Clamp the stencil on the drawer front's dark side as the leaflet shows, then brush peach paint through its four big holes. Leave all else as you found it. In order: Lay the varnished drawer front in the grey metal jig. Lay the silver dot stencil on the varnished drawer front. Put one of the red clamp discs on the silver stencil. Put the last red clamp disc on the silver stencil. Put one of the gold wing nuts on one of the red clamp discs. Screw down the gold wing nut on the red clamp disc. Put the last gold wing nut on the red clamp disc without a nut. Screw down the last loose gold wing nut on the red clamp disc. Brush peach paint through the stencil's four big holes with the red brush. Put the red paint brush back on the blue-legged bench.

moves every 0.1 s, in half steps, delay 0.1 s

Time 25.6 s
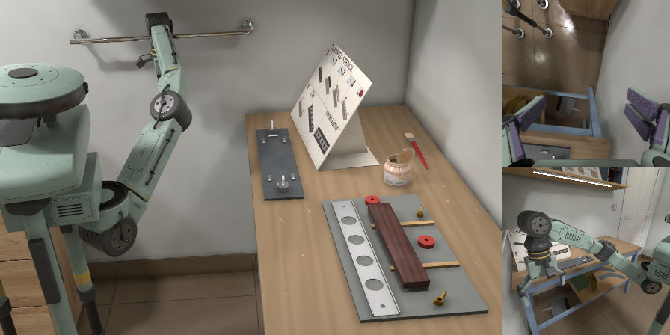C529 R424665676500600500482500598120e439645597

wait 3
Re507496497
R500502500e511492496
Re513488497
Re515488497
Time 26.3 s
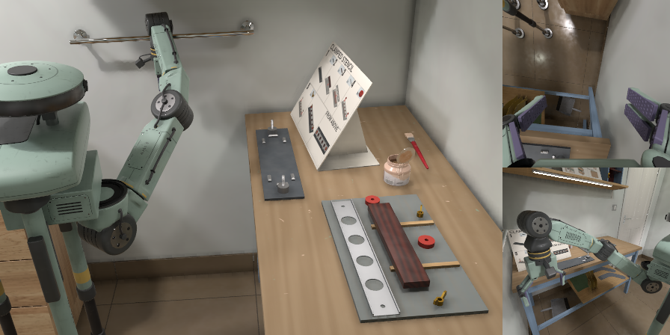C529 R424665676500600500482500598120e441644597

Re517486498
Re517484496
Re517482496
Re519480496
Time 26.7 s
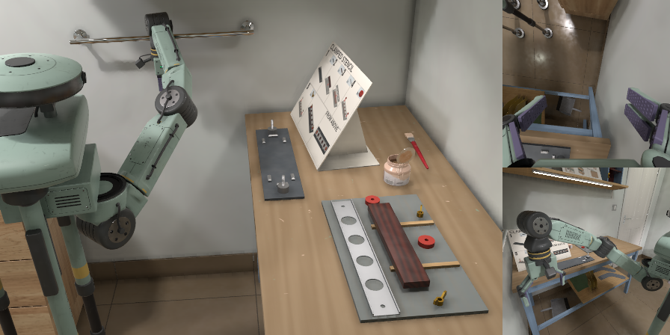C529 R424665676500600500482500598120e444640596

Re521478496
Re522476494
Re519476496
Re519476496
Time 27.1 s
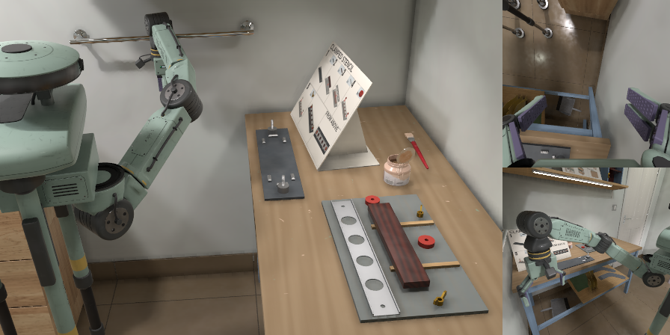C529 R424665676500600500482500598120e448635595

Re519476496
Re519474496
Re519474496
Re517474498
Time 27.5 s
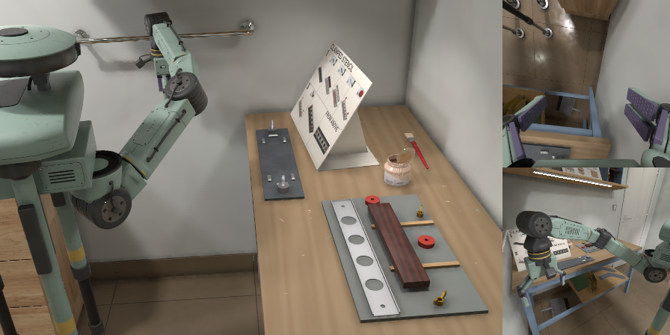C529 R424665676500600500482500598120e452630594

Re515476497
Re515478499
Re515476499
R500500500e515474499
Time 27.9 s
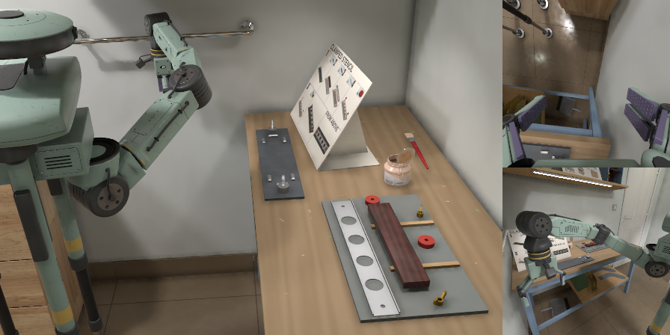C529 R424665676500600500482500598120e455625594

Re515472499
Re513472499
Re513474499
Re512476501
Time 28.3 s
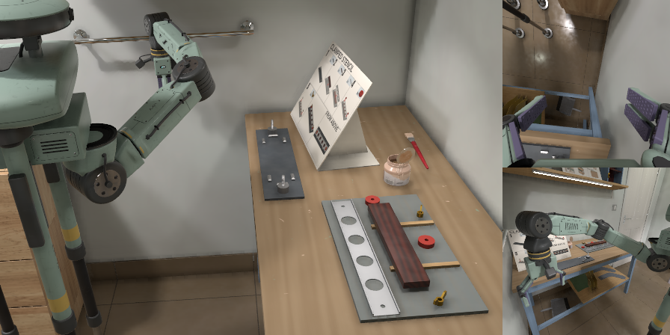C529 R424665676500600500482500598120e458619594

Re510474500
Re510476500
Re510476500
R500498500e508474500
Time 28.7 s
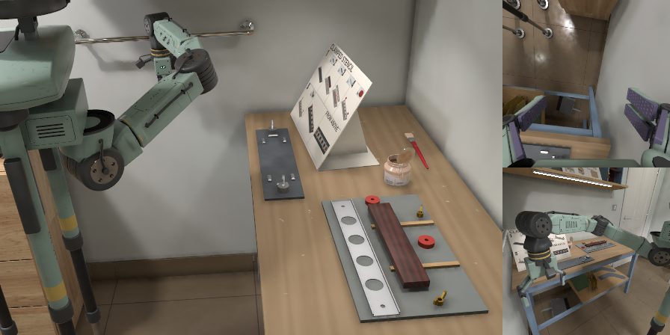C529 R424665676500600500482500598120e460614594

Re508476500
Re506482501
Re504484501
Re504488501
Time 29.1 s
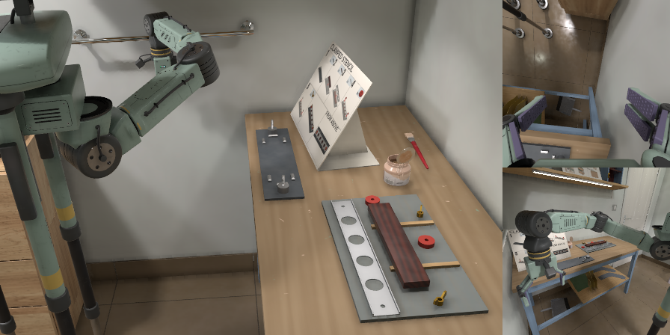C529 R424665676500600500482500598120e461610594

Re504488501
hold
R500498500e502494500
Re502496500
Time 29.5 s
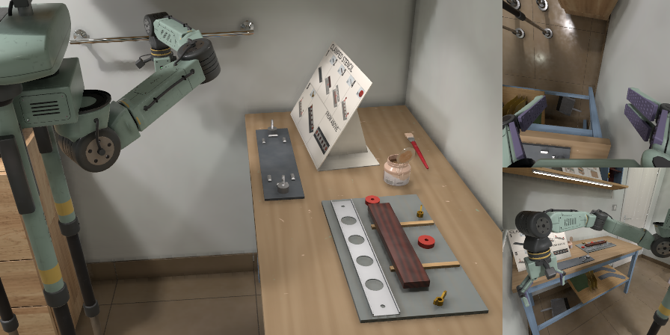C529 R424665676500600500482500598120e462608594

hold
hold
hold
B504499499
B514496498
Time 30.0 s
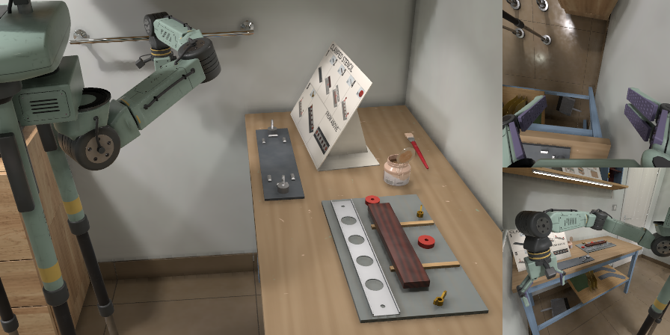C529 R424665676500600500482500598120e463608594

B529492495
B544487493
B553485491
B556484491
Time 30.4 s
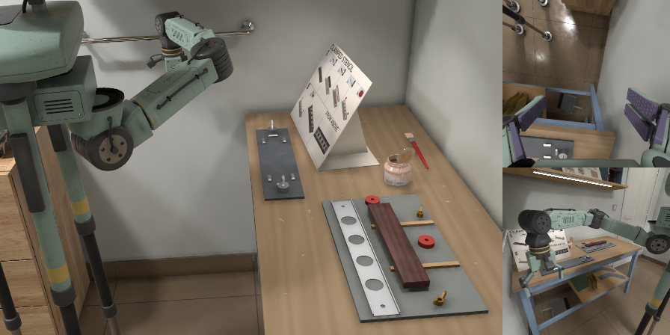C529 R440665673500600500484500599120e481608590

B554484491
B548486492
B536490494
B520494496
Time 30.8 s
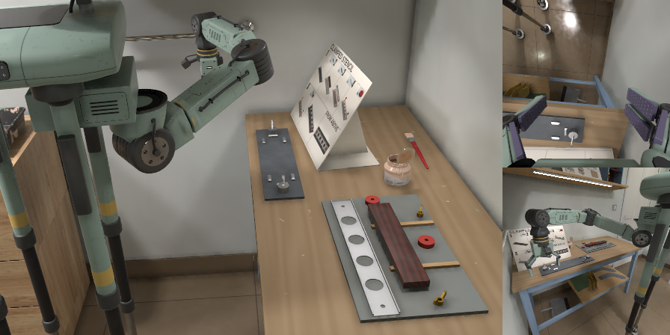C529 R467665668500600500486500599120e503608585

hold
hold
hold
hold
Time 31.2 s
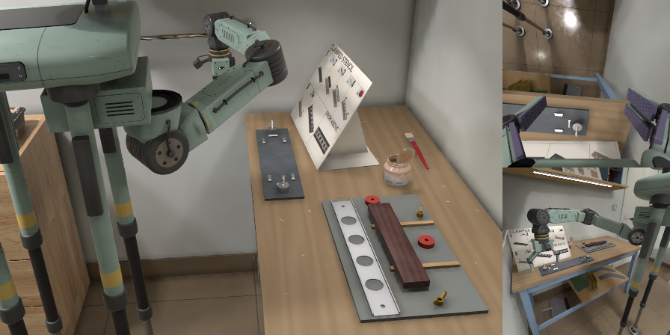C529 R470665667500600500487500599120e505608584

hold
hold
hold
E502507
E510529
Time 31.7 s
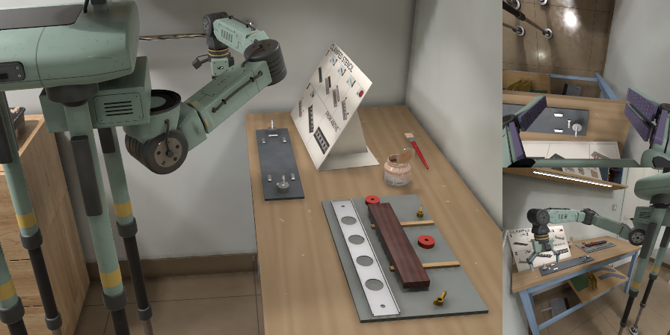C529 R470665667500600500487500599120e505608584

E522560
E531586
E534594
E529580
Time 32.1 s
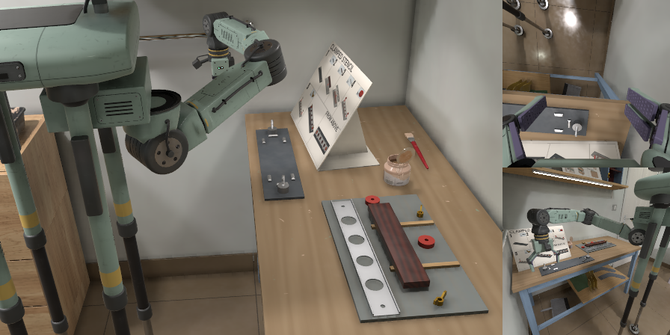C529 R470665667500600500487500599120e505608584

E518551
hold
hold
hold
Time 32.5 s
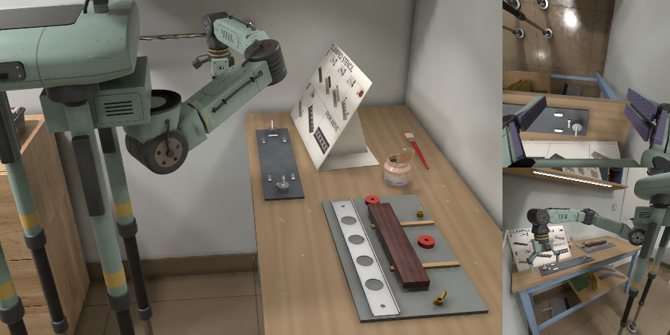C529 R470665667500600500487500599120e505608584

hold
hold
hold
R509502486500496500500
R520502467500492500496
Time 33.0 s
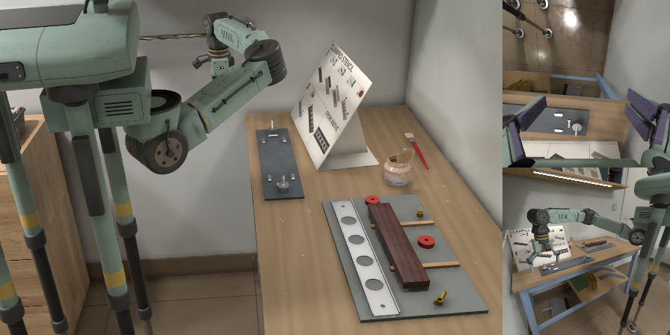C529 R471665667500600500486500599120e506608583

R540504442500484500500
R553504421500478500493e555496422
R562506407500476500500e558496408
R562506403499476502497e553500402
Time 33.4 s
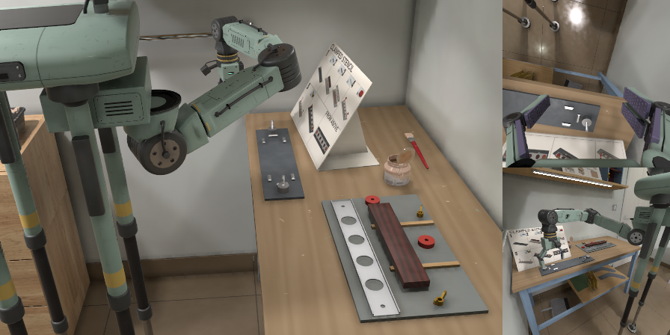C529 R481666651500600501472499596113e517607568

R562508403497474501500e548506400
R564506402498474499497e542510398
R564506404498474499500e534510397
R564506404497474501497e527508393
